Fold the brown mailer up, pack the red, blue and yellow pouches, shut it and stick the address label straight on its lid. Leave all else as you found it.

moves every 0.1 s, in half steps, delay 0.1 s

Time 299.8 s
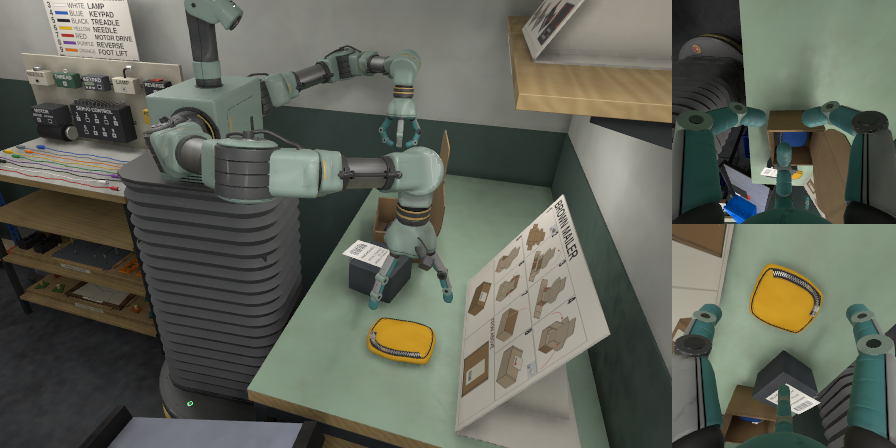C529 R533631417500600501406500533142t500418647i571541647m429541647e465561400 L548611573498599483594508534044t500530633i526485632m474485633e505560638

R500534486499492499500
hold
hold
hold
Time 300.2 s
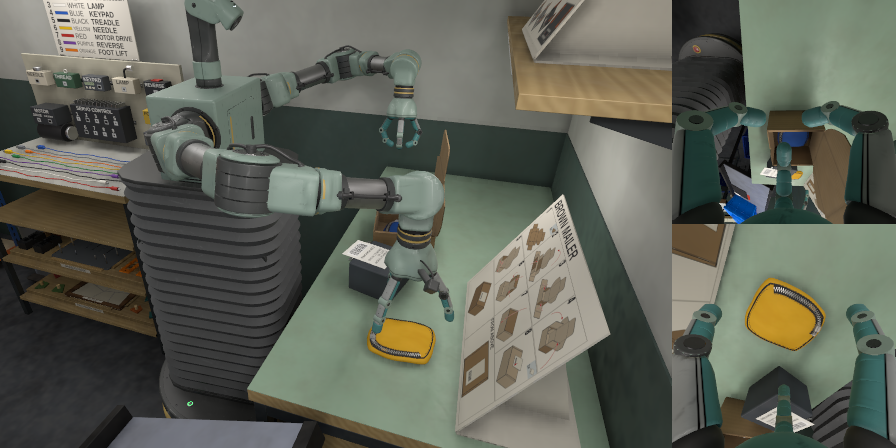C529 R534636415500600500404500529142t500418647i571541647m429541647e465563400 L548611573498599483594508534044t500530633i526485632m474485633e505560638

R497498500
hold
R497518500
R499552501
R497578503500498500500
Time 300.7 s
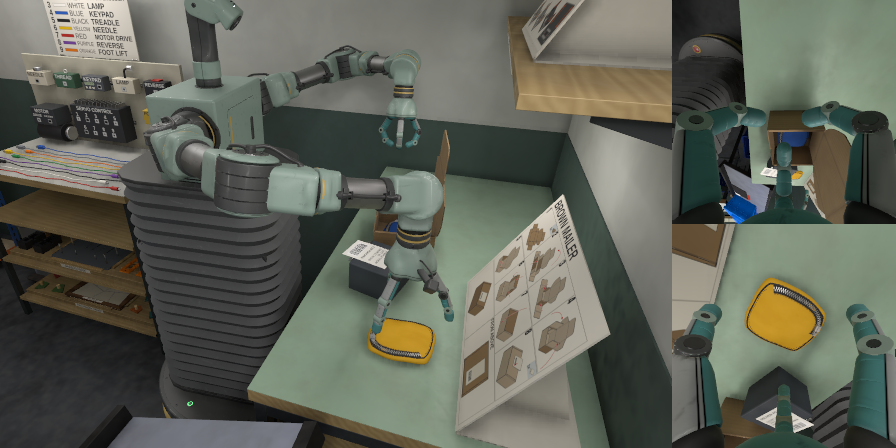C529 R533637415500600500404500530142t500418647i571541647m429541647e466565399 L548611573498599483594508534044t500530633i526485632m474485633e505560638

R499582501
R497572500500498500500
R497558500
R496542501
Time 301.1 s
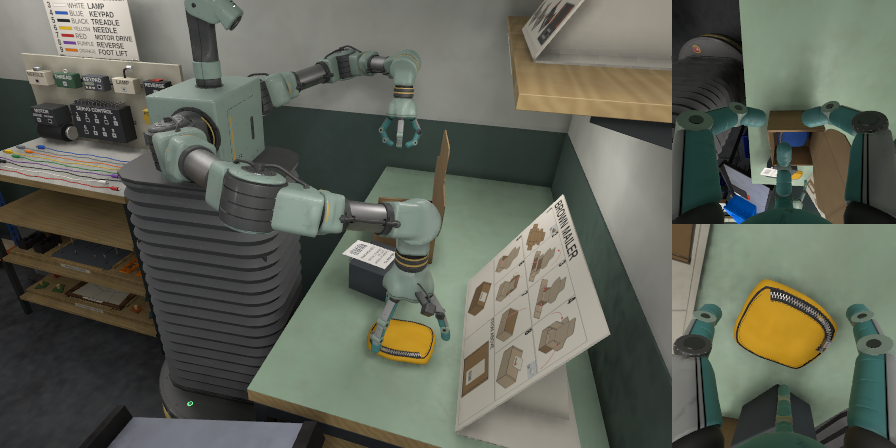C529 R533651415500600500404500529142t500418647i571541647m429541647e467573400 L548611573498599483594508534044t500530633i526485632m474485633e505560638

R499522501
hold
hold
hold
